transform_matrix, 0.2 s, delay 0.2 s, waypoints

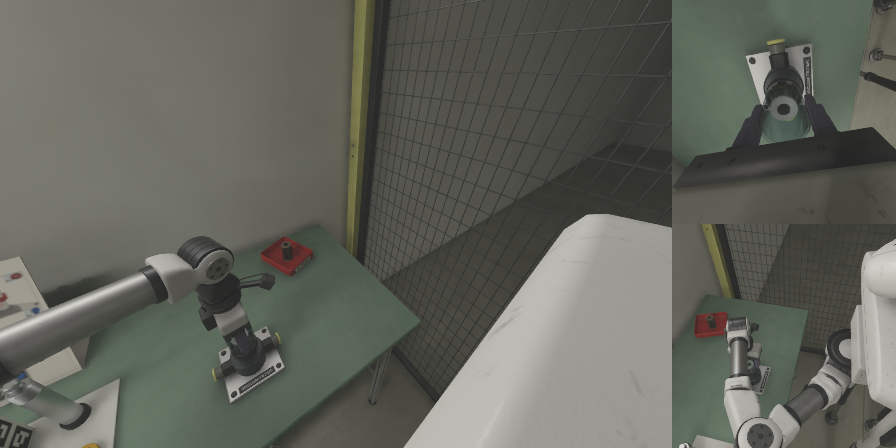R 576 -50 911, -1 0 -100, -100 1 1, 55. Base. Camera 239 -54 1394, 64 -50 -58, -62 -79 0
matrix: -0.011 -1.000 -0.007 0.576 -1.000 0.011 0.005 -0.050 -0.004 0.007 -1.000 0.911; gripper: 0.055
base: 0.000 0.000 0.000

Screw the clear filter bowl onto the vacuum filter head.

matrix: -0.011 -1.000 -0.007 0.577 -1.000 0.011 0.005 -0.050 -0.005 0.007 -1.000 0.903; gripper: 0.046
